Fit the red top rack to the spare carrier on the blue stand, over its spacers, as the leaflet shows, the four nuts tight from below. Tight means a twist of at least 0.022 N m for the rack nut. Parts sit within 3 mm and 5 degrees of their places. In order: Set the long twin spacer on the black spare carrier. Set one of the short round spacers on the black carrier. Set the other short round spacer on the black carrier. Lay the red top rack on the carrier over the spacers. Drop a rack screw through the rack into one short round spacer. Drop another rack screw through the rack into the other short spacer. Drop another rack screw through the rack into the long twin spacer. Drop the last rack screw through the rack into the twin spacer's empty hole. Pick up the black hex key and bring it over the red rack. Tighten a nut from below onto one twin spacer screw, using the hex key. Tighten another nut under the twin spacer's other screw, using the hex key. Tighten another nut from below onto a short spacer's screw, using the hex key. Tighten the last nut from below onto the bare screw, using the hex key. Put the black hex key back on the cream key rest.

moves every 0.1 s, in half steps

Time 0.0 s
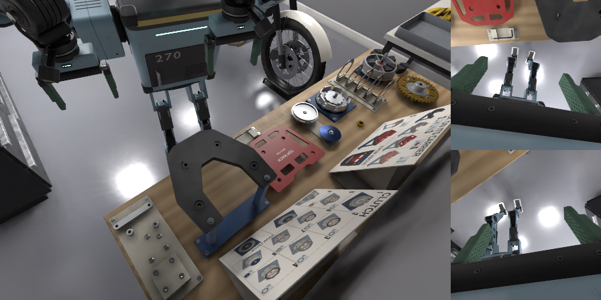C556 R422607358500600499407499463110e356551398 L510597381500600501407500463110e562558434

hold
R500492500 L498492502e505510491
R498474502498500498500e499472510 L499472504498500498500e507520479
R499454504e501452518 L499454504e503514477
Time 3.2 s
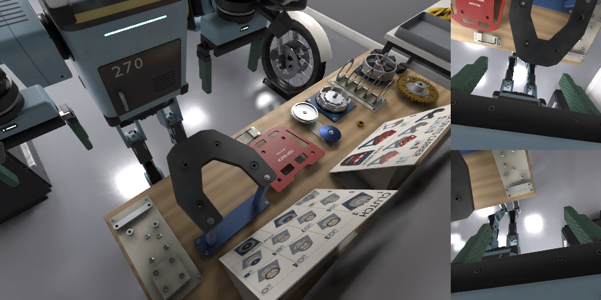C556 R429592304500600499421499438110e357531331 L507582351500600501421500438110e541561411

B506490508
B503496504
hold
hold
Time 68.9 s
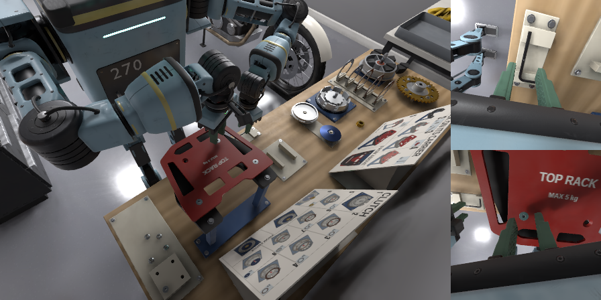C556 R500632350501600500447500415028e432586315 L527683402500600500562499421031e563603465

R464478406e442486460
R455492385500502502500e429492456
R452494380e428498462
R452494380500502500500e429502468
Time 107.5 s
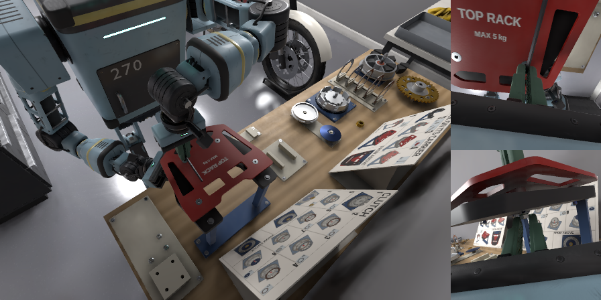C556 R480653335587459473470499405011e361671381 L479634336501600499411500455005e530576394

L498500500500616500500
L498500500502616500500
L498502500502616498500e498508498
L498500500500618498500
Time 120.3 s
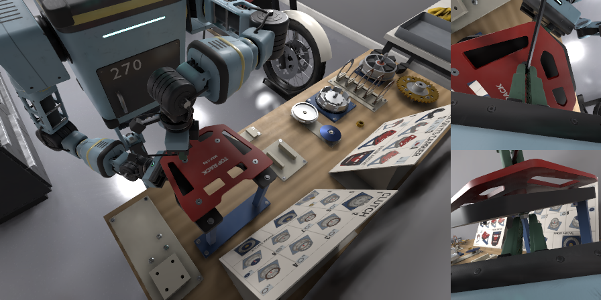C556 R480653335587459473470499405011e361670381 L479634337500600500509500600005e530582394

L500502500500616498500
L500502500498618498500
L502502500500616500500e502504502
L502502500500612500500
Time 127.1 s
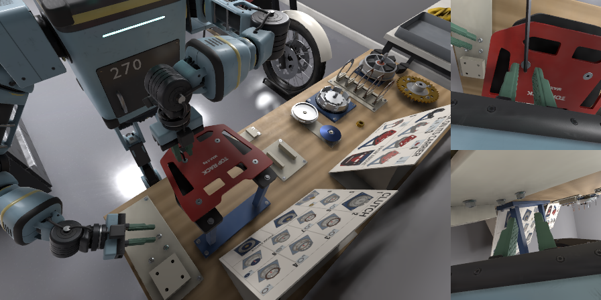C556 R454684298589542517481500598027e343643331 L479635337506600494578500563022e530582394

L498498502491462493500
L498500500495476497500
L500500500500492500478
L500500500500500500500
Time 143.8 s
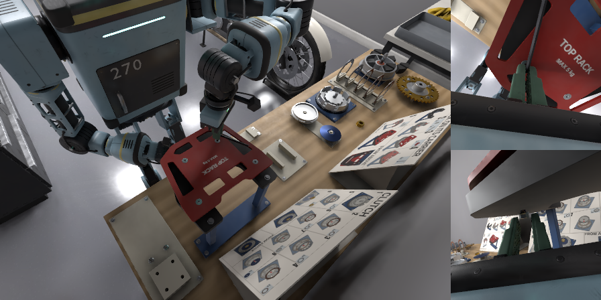C556 R502654352585455474470500405018e379673379 L501635354500600500470500405005e549577414

L500500500500414500500
L500500500500462500500
hold
hold
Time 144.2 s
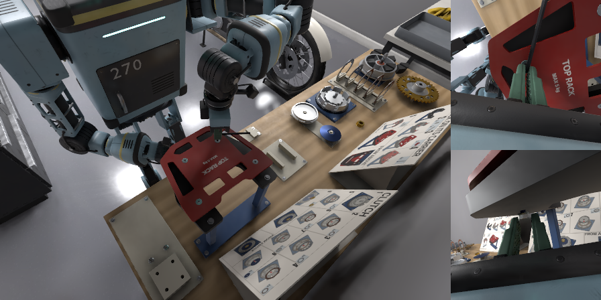C556 R502654352585455474470500405018e379673379 L501635354500600500508500400005e548576414

hold
R500500500500500500482 L500500500500508500500
L500500500500548500500
L500500500500594500500e500506500
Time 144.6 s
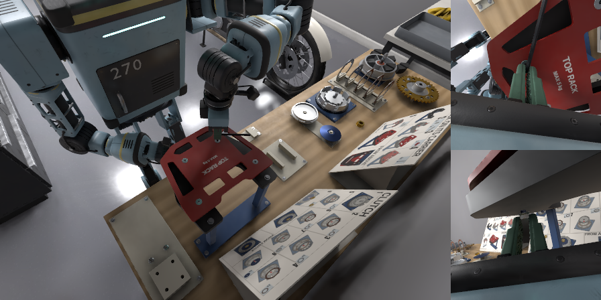C556 R502653352585455474470500405012e379673379 L501634354500600500492500400005e549577414

L500500500500614500500
L500500500500616498500
L500502500500614498500e502508500
L500500500500616500500
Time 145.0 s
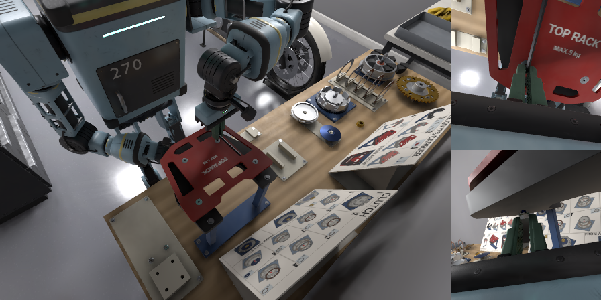C556 R502653353585455474470500405011e379673379 L501635354500600500418500442005e549578414

L500500500500616500500
L500500500500616500500e502506500
L500500500500614498500
L500500500500612498500
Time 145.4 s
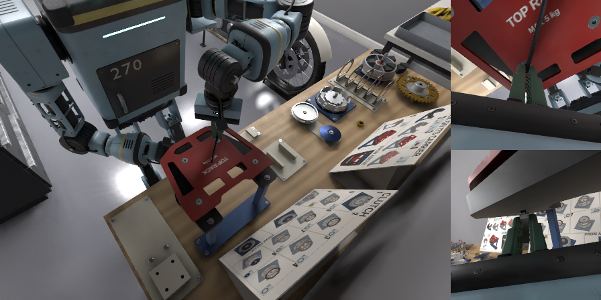C556 R502653353585454474470500405011e379673379 L501635354500600500404500526005e549580414

L500500500500610500500
R500500500 L502500500500610500500e500504502
L502500500500612500500
L500500500500612498500
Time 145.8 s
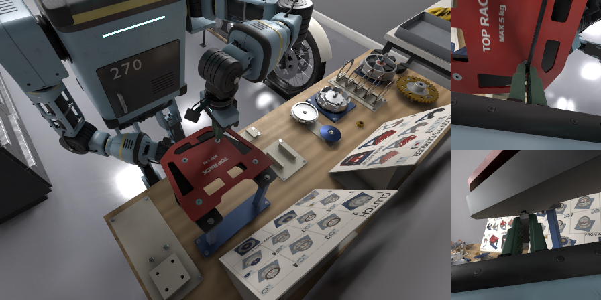C556 R502653352585455474470500405011e379673379 L501634354500600500456500590005e549582414

L500502500500610498500e500504498
L502500500500612498500
L502500500500612500500
L502500500500614500500e500504500
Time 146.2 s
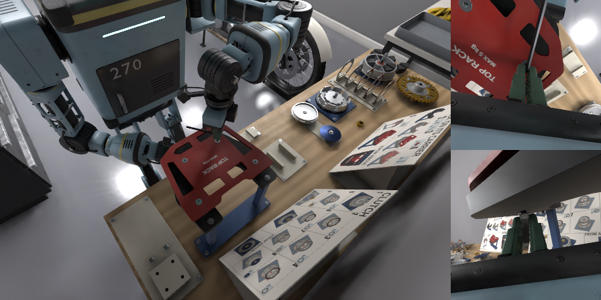C556 R502653353585455474470500405011e379673379 L501635354500600500539500592005e549584414

L500500500500616498500
R500500500 L500500500500618498500
L500500500500618498500e500504500
L500500500500616500500
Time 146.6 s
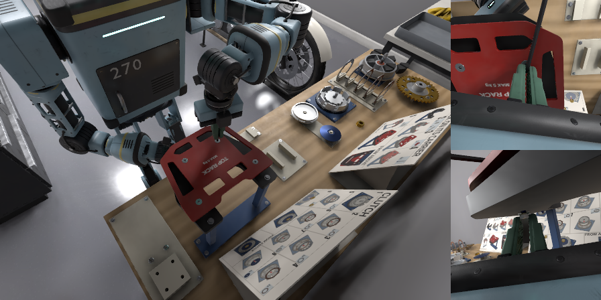C556 R502653352585455474470500405011e379673379 L501635354500600500596500527005e549585413

L500500500500616500500
L500500500500616500500e500502500
L500500500500586500500
L500500500500538500500
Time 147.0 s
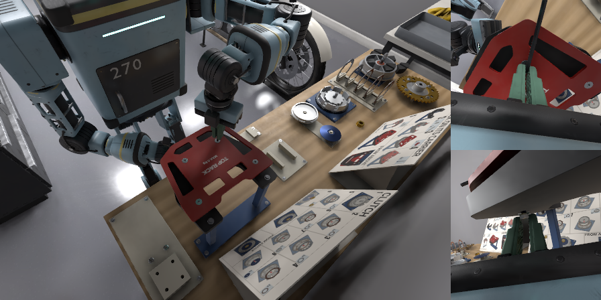C556 R502653353585455474470500405011e379673379 L501635354500600500587500450005e549585413

hold
hold
R500500500500500500510 L500500500500450500500
R500500500500500500507 L500500500500402500500
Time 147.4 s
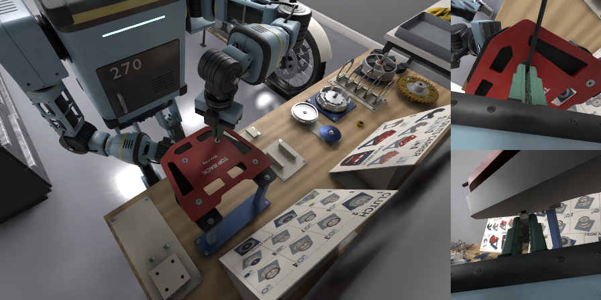C556 R502653353585454474470500405011e379673379 L501635354500600500592500461005e549586413

L500500500500386500500e502492500
L502500500500384500500
L502500500500384500500
L502500500500384500500e500492502
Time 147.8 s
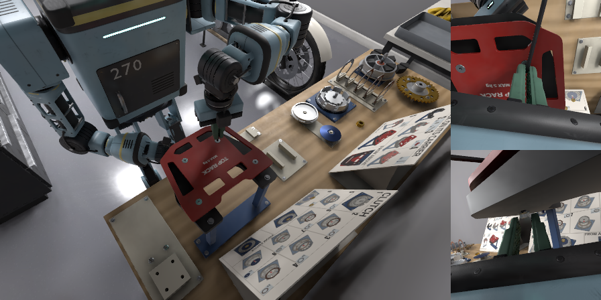C556 R502653353585455474470500405018e379673379 L501635354500600500589500546005e549585413

L500500500500386500500
L500500500500388500500
L500502500500390502500e500494502
L500500502500388502500
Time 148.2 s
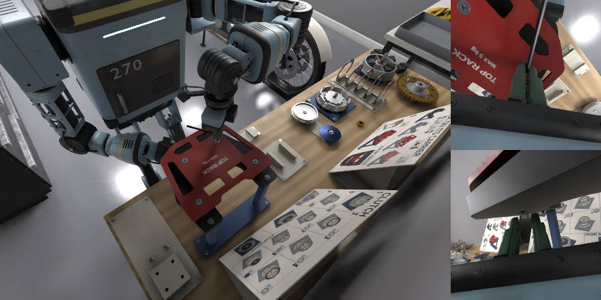C556 R502653353585454474470500405018e379673379 L501635354500600500523500597005e549583414

L500500500500390500500
L500500500500390500500e500492500
L500500500500388502500
L500500500500388502500
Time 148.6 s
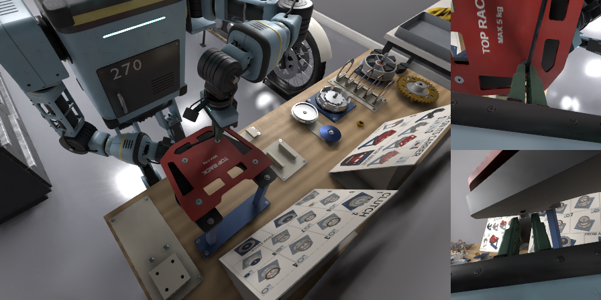C556 R502653353585455474470500405018e379673379 L501635354500600500442500582005e549582414

L500500500500388502500e498490500
L500500500500386500500
L500500500500384500500
L500500500500384502500e498492500
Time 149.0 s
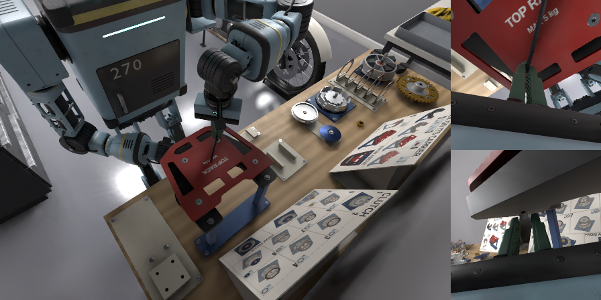C556 R502653352585454474470500405018e379673379 L501635354500600500400500508005e549580414

L500500500500382502500
L500500500500384502500
L500502500500384502500e500490500
L500502500500384500500
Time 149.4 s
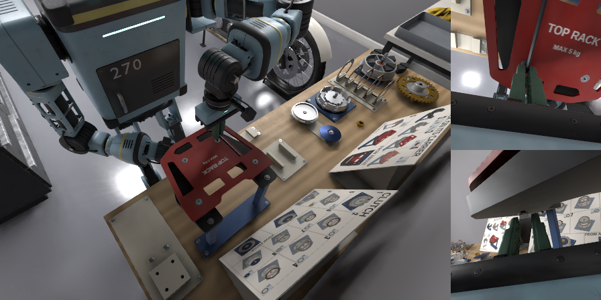C556 R502653353585455474470500405018e379673379 L501634354500600500431500427005e549578414

L500500500500384500500
L500500500500384500500e498488500
L500500500500414502500
L500500500500462500500
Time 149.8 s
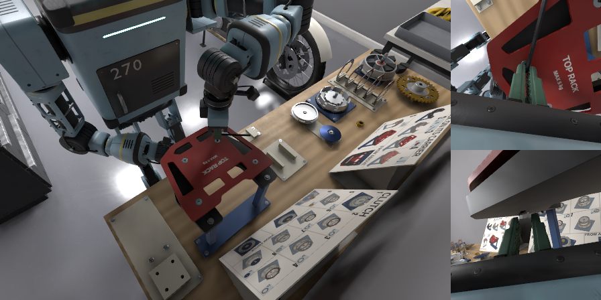C556 R502653352585454474470500405018e379673379 L501635354500600500504500400005e549576414

L500500500500490500500
hold
hold
hold
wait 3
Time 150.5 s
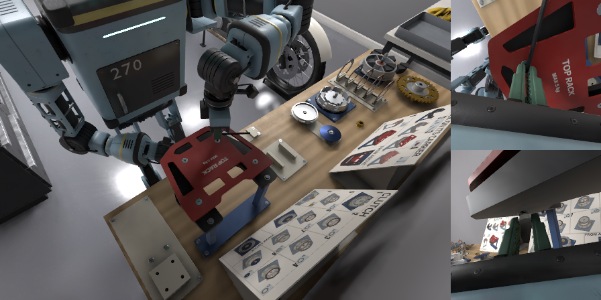C556 R502653352585454474470500405018e379673379 L501635354500600500508500400005e549576414

R500498502500500500482 L500500500500548500500
L500500500500598500500e500508500
R500500500 L500500500500616498500
L500502500500618498500
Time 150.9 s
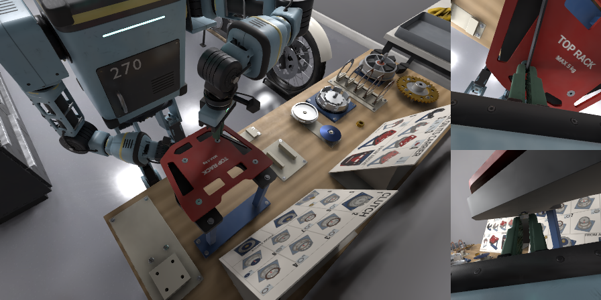C556 R502653353585455474470500405011e379673380 L501634354500600500442500419005e549577414

L500502500500616500500e502508498
L500500500500616500500
L500500500500616498500
L500500500500616498500
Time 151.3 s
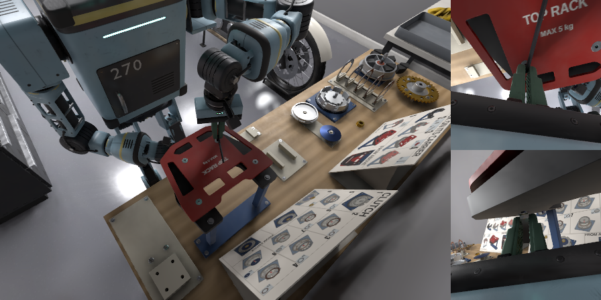C556 R502653353585454474470500405011e379673380 L501635354500600500400500494005e549580414

L500500500500614500500e500504500
L500500500500610500500
R500500500 L500500500500610498500
L502500500500612498500
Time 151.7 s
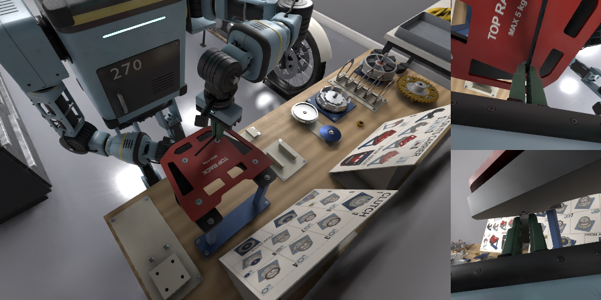C556 R502653353585454474470500405011e379673380 L501635354500600500430500572005e549582414

L502500500500612500500e500504500
L502500500500610500500
L500500500500612498500
R500500500 L500500500500612498500e500504500
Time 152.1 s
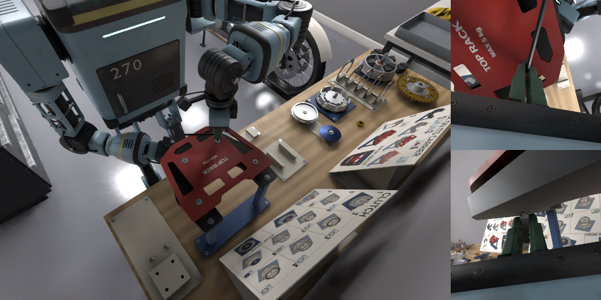C556 R502653353585454474470500405011e379673380 L501635354500600500508500600005e549583414

L500500500500612498500
L500500500500614500500
L500502500500616500500e500504500
L500500500500616498500
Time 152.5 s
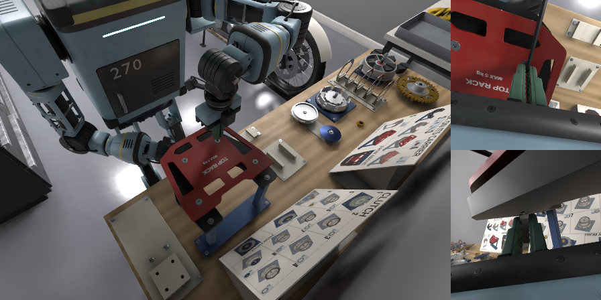C556 R502653353585454474470500405011e379673380 L501635354500600500582500558005e549584413

L500500500500616498500
L500500500500616500500
L500500500500618500500e500502500
L500500500500616500500
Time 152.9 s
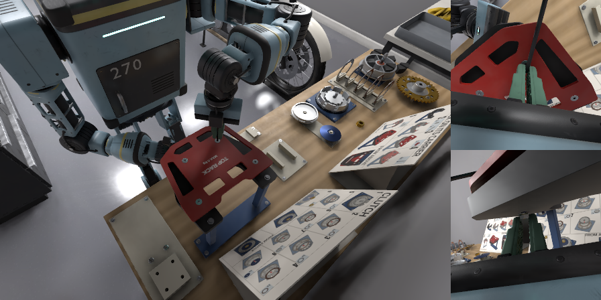C556 R502653353585454474470500405011e379673380 L501635354500600500596500472005e549585413

L500500500500586500500
R500500500 L500500500500538500500
hold
hold
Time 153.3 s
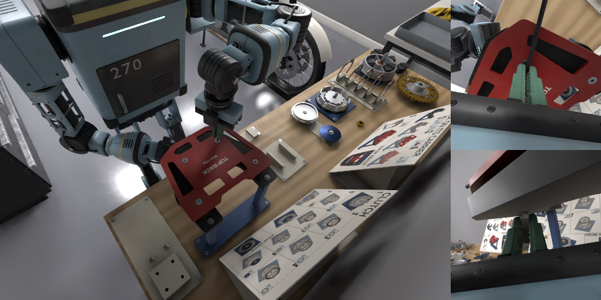C556 R502653353585454474470500405011e379673380 L501635354500600500585500447005e549586413

R500500500500500500510 L500500500500452500500
R500500500500500500507 L500500500500402500500e500492500
L502500500500384500500
L502500500500384500500
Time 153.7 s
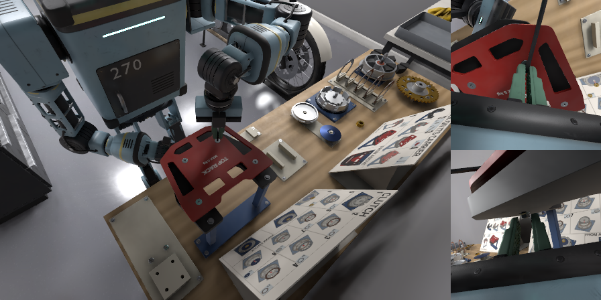C556 R502653353585454474470500405018e379673380 L501635354500600500599500514005e549585413

L500500500500384500500e500492502
L500500500500384500500
L500500500500386502500
L500502500500388502500e502494502
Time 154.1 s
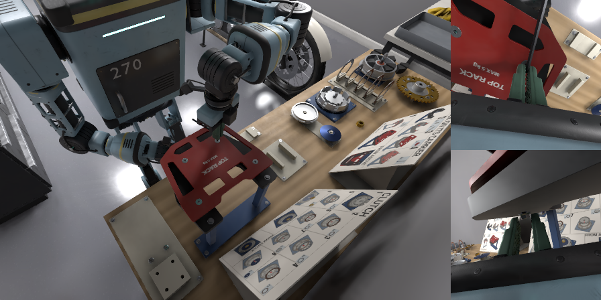C556 R502653353585454474470500405018e379673380 L501635354500600500552500585005e549584414

L500500500500390500500
L500500500500388500500
L500500500500390500500e500492502
L500500502500388502500
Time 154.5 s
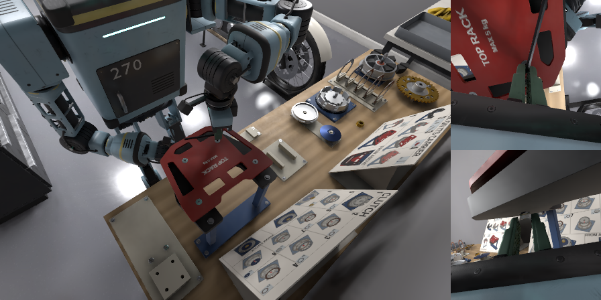C556 R502653353585454474470500405018e379673380 L501635354500600500471500596005e549583414

L500500500500388502500
L500500500500390502500e500492500
L500500500502388500500
L500500500500386500500
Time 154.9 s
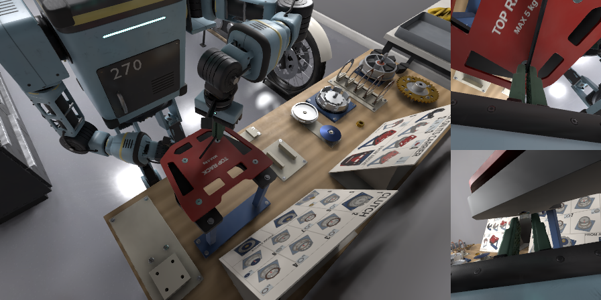C556 R502653353585454474470500405018e379673380 L501635354500600500409500540005e549581414

L500500500500382502500e500490502
L500500500500382502500
L500500500500384500500
L500500500500384500500e498490500
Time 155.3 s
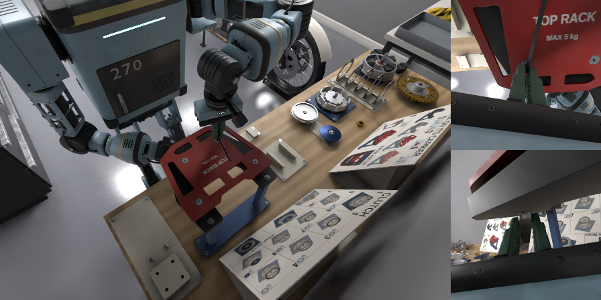C556 R502653353585454474470500405018e379673380 L501635354500600500411500454005e549579414

L500500500500382502500
L500500500500384502500
L500500500500384500500e498488500
L500500500500384500500
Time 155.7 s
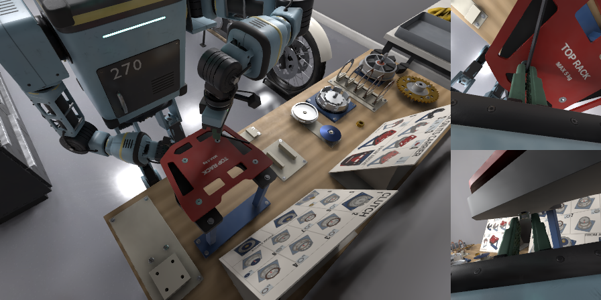C556 R502653353585454474470500405018e379673380 L501634354500600500480500402005e549577414

L500500500500414500500
L500502500500462500500
hold
hold
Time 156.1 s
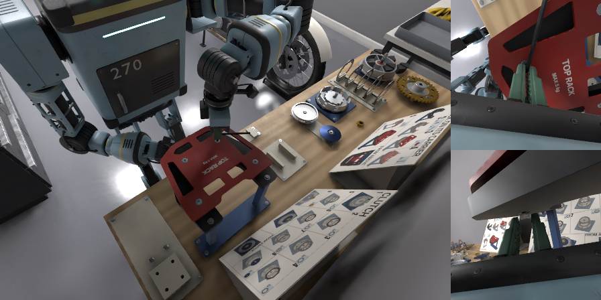C556 R502653353585454474470500405018e379673380 L501634354500600500508500400005e549576414

R500500500500500500482 L500502500500550500500
L500502500500600500500e500504500
L500500500500614500500
L500500500500616500500
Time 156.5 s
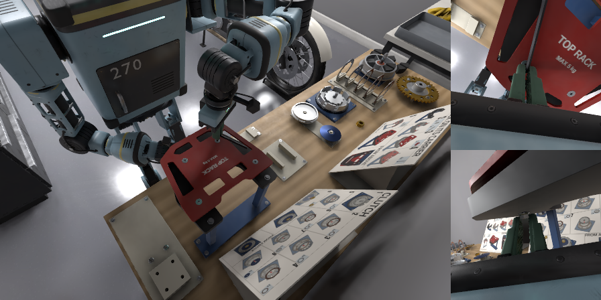C556 R502653353585454474470500405011e379673380 L501635354500600500442500419005e549577414

L500500500500618498500
L500500500500616498500e502506500
L500500500500616500500
L500500500500616500500
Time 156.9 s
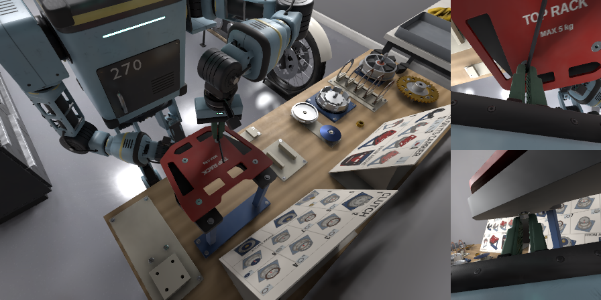C556 R502653353585454474470500405011e379673380 L501635354500600500400500494005e549580414

L500500500500614498500e500506500
L500500500500612498500
R500500500 L502500500500612500500
R500500500 L502500500500610500500e500504500
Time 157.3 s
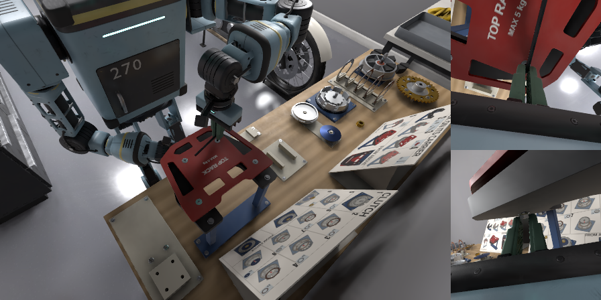C556 R502653353585454474470500405011e379673380 L501635354500600500431500572005e549582414

L502500500500610498500
L500500500500610498500
L500500500500610498500
L502500500500612498500e500502500
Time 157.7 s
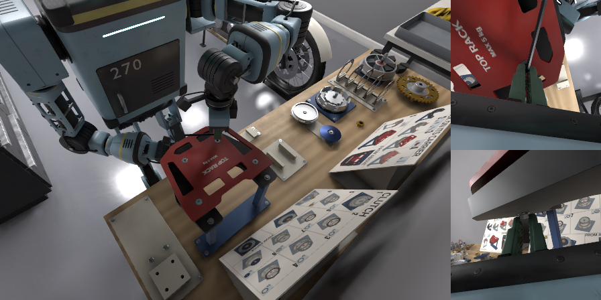C556 R502653353585455474470500405011e379673380 L501635354500600500507500600005e549584414

L502500500500614500500
L500500500500614500500
L500500500500616498500e500502498
L500500500500618498500
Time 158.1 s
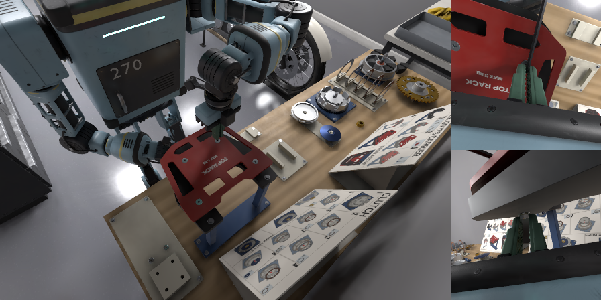C556 R502653353585454474470500405011e379673380 L501635354500600500582500557005e549584413

L500500500500616498500
L500500500500616500500e500504500
L500500500500616500500
L500500500500616500500
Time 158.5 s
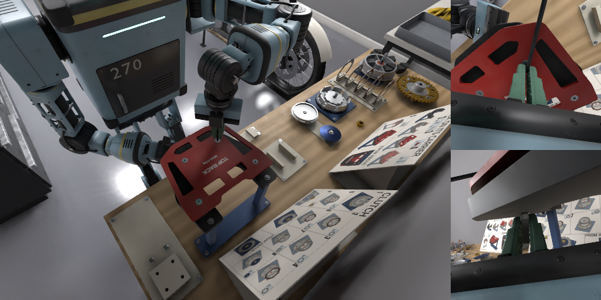C556 R502653353585454474470500405011e379673380 L501635354500600500596500472005e549585413

R500500500 L500500500500586500500
L500500500500538500500
hold
hold
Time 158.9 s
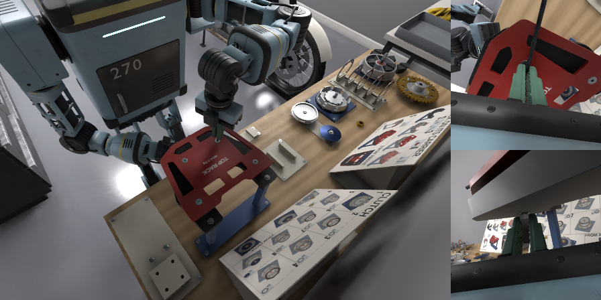C556 R502653353585454474470500405011e379673380 L501635354500600500585500447005e549587413

R500500500500500500510 L500500500500452500500e500490500
R500500500500500500507 L500500500500404500500
L500500500500390500500
L500500500500388500500e500494500
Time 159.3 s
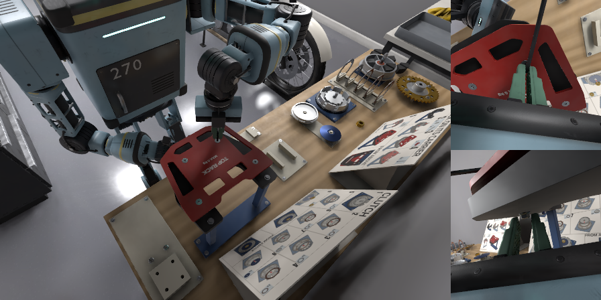C556 R502653353585454474470500405018e379673380 L501635354500600500599500512005e549585413

L500500500500388502500
L502500500500388502500
L502500500500388500500e500492502
L500500500500388500500
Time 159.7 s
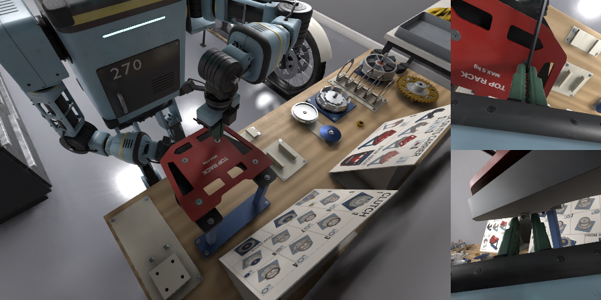C556 R502653353585454474470499405018e379673380 L501634354500600500556500583005e549584414

L500500500500386500500
L500500500500388502500e500492500
L500500500500388502500
L500500500500388500500
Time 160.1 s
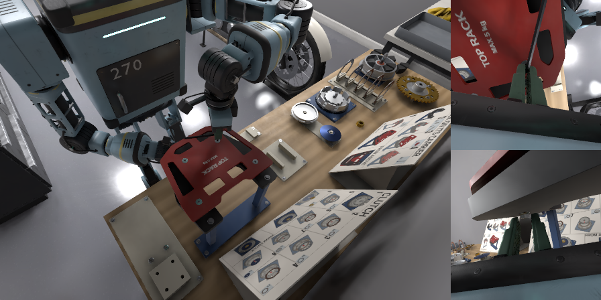C556 R502653353585454474470500405018e379673380 L501635354500600500474500597005e549583414

L500500500500386500500e498492500
L500500500500386502500
L500500500500388502500
L500502500500388502500e500490500
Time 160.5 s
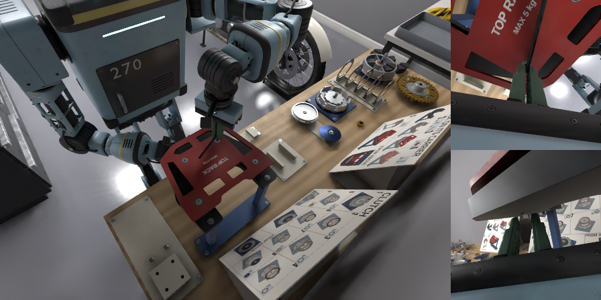C556 R502653353585454474470500405018e379673380 L501635354500600500410500543005e549582414

L500500500500388500500
L500500500500386500500
L500500500500386502500
L500500500500396502500e498490500
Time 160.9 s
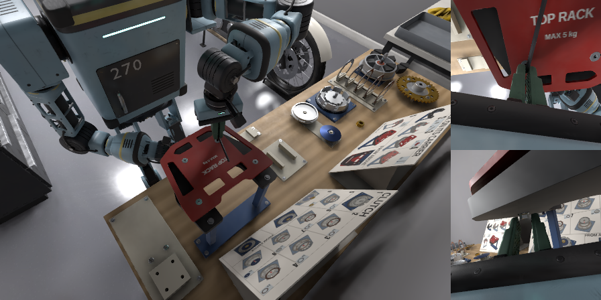C556 R502653353585454474470500405018e379673380 L501635354500600500409500460005e549580414

L500500500500436500500
L500500500500478500500
hold
hold
R500500500500500500482 L500500500500500500500
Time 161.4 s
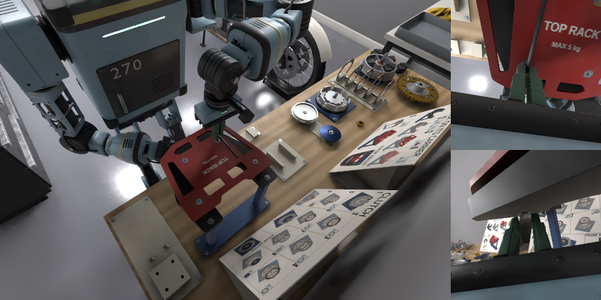C556 R502653353585454474470500405018e379673380 L501635354500600500418500443005e549579414

hold
hold
hold
L500500500500508500500
